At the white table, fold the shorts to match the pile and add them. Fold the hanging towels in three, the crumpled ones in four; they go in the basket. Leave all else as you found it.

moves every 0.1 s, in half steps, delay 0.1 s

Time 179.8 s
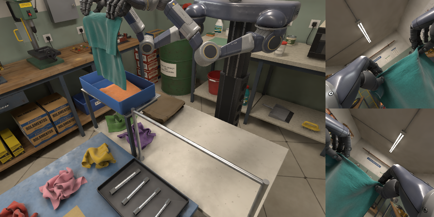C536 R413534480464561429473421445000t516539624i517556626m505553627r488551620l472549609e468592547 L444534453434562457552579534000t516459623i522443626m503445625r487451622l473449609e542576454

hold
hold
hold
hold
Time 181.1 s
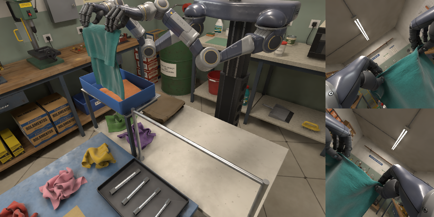C536 R410547477466565432471424442000t516539624i517555626m505553627r488551620l472549609e470597547 L441546450436565459554576536000t516459623i522443626m503445625r487451622l473449609e543582453

R504548498507502497500 L504552495502498494500
R507546500508502496500 L506548499503498492500
R513542509508500496500 L513544509506500492500
R520540520509500494500 L522542518507500490500
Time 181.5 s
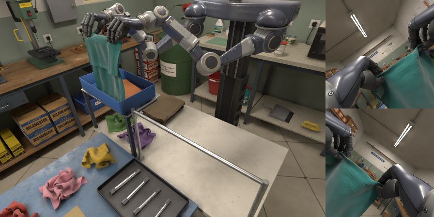C536 R411557477467569436469428438000t516539624i517555626m505553627r488551620l472549609e473603547 L441557450439569460558572538000t516459623i522443626m503445625r487451622l473449609e544587452

R527538524511500495500 L527540524505500489500e506518499
R528536526511500495500 L528540526504500491500
R527536524508500496500 L527538524505500494500
R525536523508500496500 L525536523505500494500
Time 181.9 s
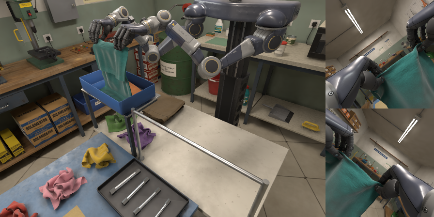C536 R415566482470574440466433434000t516539624i517555626m505553627r488551620l472549609e475608551 L446566455444574463562567541000t516459623i522443626m503445625r487451622l473449609e546592453

R526536526508500496500 L525534523505500494500
R526534526507500497500 L527536524505500494500
R528534526507500497500 L528536526503498492500
R528534526508500496500 L528532526503498492500
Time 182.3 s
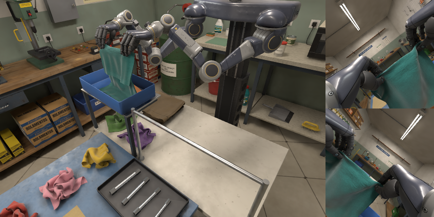C536 R420574488471578444465437430000t516539624i517555626m505553627r488551620l472549609e479613554 L451574461448578466565562543000t516459623i522443626m503445625r487451622l473449609e547598454

R527534527508500496500 L527532524505500494500
R527534524508500496500 L527534524505500494500
R527534524508500496500 L527534524506500492500
R527534527509500494500e518516520 L527532524506500492500
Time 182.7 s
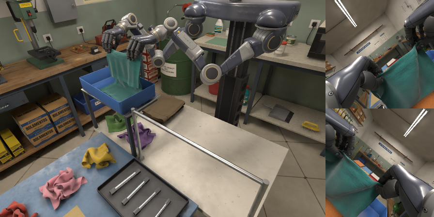C536 R425582494474582449463442427000t516539624i517555626m505552627r488551620l472549609e484619557 L456582467452582468568558545000t516459623i522443626m503445625r487451622l473449609e549603456

R527534527509500494500 L527532524506500492500
R526532526509500494500 L527532527506500492500
R527530524510500497500 L526530526506500492500
R524528522510500497500 L524528522503500492500
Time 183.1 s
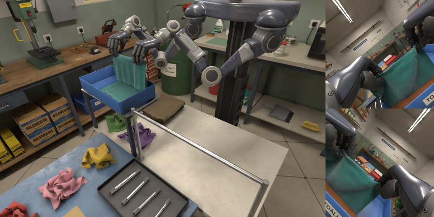C536 R431589499477586454461448424000t516539624i517555626m505552627r488551620l472549609e488623560 L461589473457586472572551547000t516459623i522443626m503445625r487451622l473449609e550607459

R519522518508500496500 L521522515503500492500
R515514513505500496500 L516514512504500495500
R510508507 L510508507
hold
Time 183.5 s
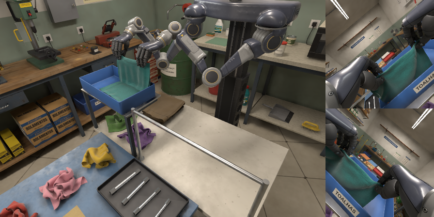C536 R434594503479588457460452422000t516539624i517555626m505552627r488551620l472549609e491625562 L464594476461588474574547548000t516459623i522443626m503445625r487451622l473449609e551609460

hold
hold
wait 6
R503498500 L502498497
R502502494503500500500 L500502493501498498500
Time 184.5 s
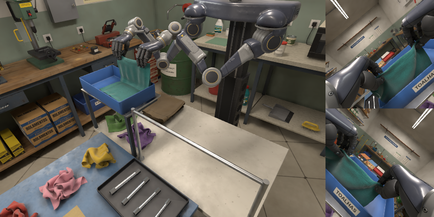C536 R434594503479588458460453421000t516539624i517555626m505552627r488551620l472549609e492625562 L464594476461588474574547548000t516459623i522443626m503445625r487451622l473449609e551609461

R498508489506502499500 L495506486502498497500
R493512483506504499500 L488510482504498495500
R489514477505502496500 L483514475504498495500
R486512472505500496500 L480514470504498495500
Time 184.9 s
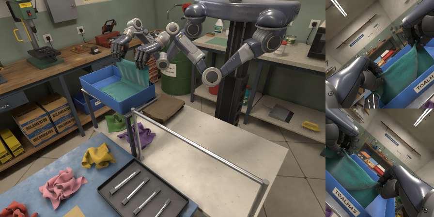C536 R432597501479590461458456421000t516539624i517555626m505552627r488551620l472549609e491625561 L462596474464590475575544550000t516460623i522443626m503445625r487451622l473449609e551609460

R482512470506500499500 L478512469
R481512472504500498500 L478510469504500498500
R480512473504502498500 L478512469504500498500
R483512473504500498500 L480514470502500497500
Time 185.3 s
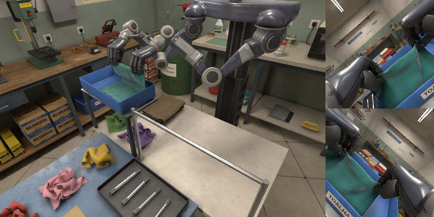C536 R428600495482592464457460419000t516538624i517555626m505552627r488551620l472549609e488623558 L457600467467591477575540552000t516460623i522443626m503445625r487451622l473449609e551608459

R482516474503500500500 L481516472502500497500
R482520474503500500500 L480518473502500497500e498490489
R483522475504500498500 L480522473502500497500e498490489
R482522477 L482524474
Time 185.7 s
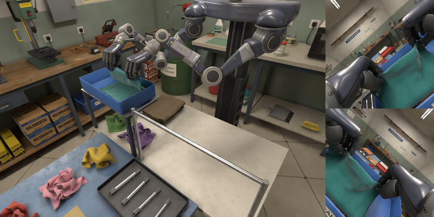C536 R423604489483593467457463418000t516538624i517555626m505552627r488551620l472549609e487622556 L451604461469593479577537552000t516460623i522443626m503445625r487451622l473449609e550606457

R482524477503500500500 L483526475501500498500
R484526478504500501500 L485526477502500497500
R486526478503502500500 L484526478
R485528479503502500500 L485528479503500500500
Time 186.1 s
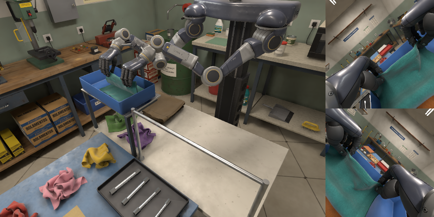C536 R418610484484594469457465417000t516538624i517555626m505552626r488551620l472549609e486621553 L447610456472594480578535553000t516460623i522443626m503445625r487451622l473449609e550605456

R487530481503500500500 L485528479504500498500
R487528481503500500500 L487530481
R487530483503500500500 L487528481501500498500
R489528485503500500500 L488528482
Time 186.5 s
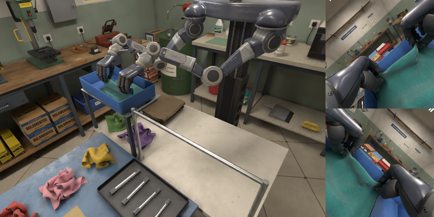C536 R414617480485595471456467416000t516538624i517555626m505552626r488551620l472549609e485621551 L443617451473595482578532553000t516460623i522443626m503445625r487451622l473449609e550604456

R491526486 L492526484501500498500
R494520488 L494522488
R497516493501500498500 L496514492
R500508497 L501506496
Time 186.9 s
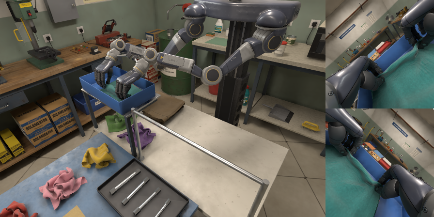C536 R412623477486595472456469416000t516538624i517555626m505552626r488551620l472549609e485621549 L440623448474595483578531554000t516460623i522443626m503445625r487451622l473449609e549604456

hold
hold
hold
R501498498t502527488 L504498498501500498500
R501496498t501519492i503488495m499495496r500504501l499504501 Lt501484493i499511495m501504497r500496500l499496500
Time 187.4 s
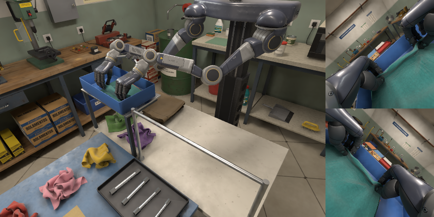C536 R412624477486595473456469416000t516538624i517555626m505552626r488551620l472549609e485621549 L440623448474595483579531554000t516460623i522443626m503445625r487451622l473449609e549604456

R503494500503500500500t499503498i503499498m499505498r499510502l499510501 L503496500501500498500t499500499i499500498m501496499r500492500l500493500
R503494500t499491500i502510500m499510500r500510501l500515501 L503494500501500498500t499511501i499492499m501490500r500488500l499486500
R504494498503500500500t498489501i502509499m500512499r500510501l501513500 L503494500501500498500t498513502i499492500m500491501r501492499l500491500
R504494498t498488501i502509499m500510499l501507499 L503494500501500498500t499513502i500493501m500493501r500491500l500493500
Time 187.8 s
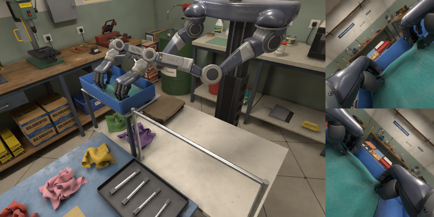C536 R411623476487596474456471415010t516535623i519561626m504560626r488561621l471562610e484620548 L440623448476596484579529554012t516465623i521438625m504438625r487441622l472438609e549603456

R503494500503500500500t498491501i501503500m500504500l501504499 Lt499509501i500497500m500498500l501495500
R503494500 L503492500501500498500i501500500
R501488496503500500500e487484501 L501488498502500497500i500501500l500498500
R497482493504500498500i500499500m500499500 L501482496
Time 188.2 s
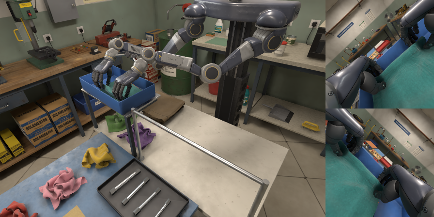C536 R411622476487596476456472415026t514525624i521566625m504566625r488565622l473567609e483619548 L439622447477596484579527554026t515475624i521434625m504434625r487434622l473432609e548601456

R498470496501500498500t500501500 L502474497t500498500
R502462497t501503500 L506462499t501494499i500502499m500501500r500506500l500506500
R504456501496500502500 L509456504499500502500t501489498i500504499m500502499
R508456503t501503500 L513456507498500503500t500498500i500499500m500501500r500499500l500499500
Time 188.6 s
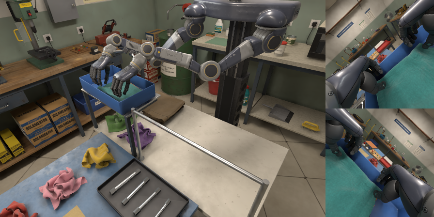C536 R410616475488596476455474415024t515526625i521565625m504565625r488565622l473568609e480615548 L439615447478596485580527554022t515472624i521436625m504435625r487437622l472435609e547598456

R510454510 L517454510i500498501m500499501
R514456515499500502500t500501500 L524454515499500502500m500499501
R518456520498500503500 L530456517499500502500
R523458526 L533460519499500502500
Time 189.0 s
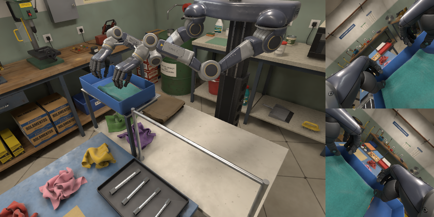C536 R412606477487596475456471415022t515528625i521565625m504565625r488565622l473568609e478612548 L443606450476596484579529554022t515471624i521435626m504435626r487435622l472433609e546597456

R528464530497500500500 L536464521499500502500
R529470531 L538470523499500502500
R528478530 L540480524499500502500
R528486530499500502500 L538488523e506512495
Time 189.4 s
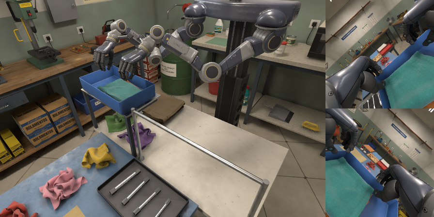C536 R417599484486595473456470416022t515528625i521565625m504565625r488565622l473568609e478612551 L450599454475595483579531554022t515471624i521435626m504435626r487434622l472433609e548599455

R528494530 L535492523499500502500e506512495
R529496528497500500500 L534498525
R530498529 L536500526499500502500
R530498529497500500500 L537498527
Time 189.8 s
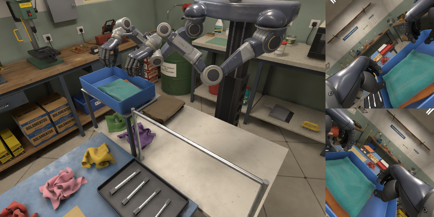C536 R423598490485595471456468416022t515528625i521565625m504565625r488565622l473568609e481615555 L457598460473595482578532553022t515471624i521435626m504435626r487434622l472433609e549603455

R531498532e516514522 L537498527499500502500
R531498532499500502500 L536500529499500502500
R533500533 L538500530499500502500
R534500535497500500500 L538498530499500502500
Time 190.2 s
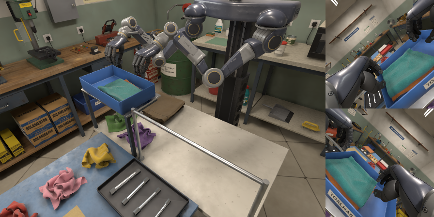C536 R429598497484594470456466417022t515528625i521565625m504565625r488565622l473568609e485619559 L465598466472594481578534553022t515471624i521435626m504435626r487434622l472433609e551607456

R534498535 L539498531499500502500
R536498536 L541500532499500502500
R535498537499500502500 L540500534499500502500
R535498537 L540498534497500500500
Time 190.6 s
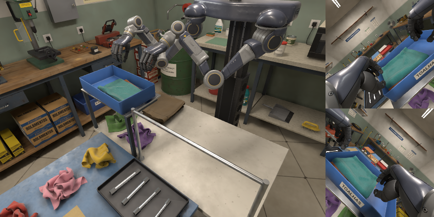C536 R436598505483594469456465417022t515528625i521565625m504565625r488565622l473568609e489623562 L473598473470593480577536553022t515471624i521435626m504435626r487434622l472433609e553611458

R535498537497498500500 L538498533497500500500
R534498535 L535498530499500502500
R528500526499500502500 L530500524
R520500520 L523500519
